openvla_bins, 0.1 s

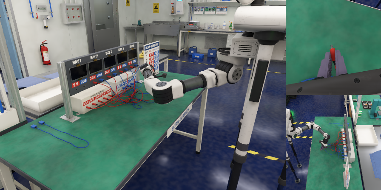R 130 12 1356, 50 77 38, 8 40 -91, 10. Base. Camera 587, -1 -92 -39

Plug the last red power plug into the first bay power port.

122 124 125 128 115 122 0 128 128 128
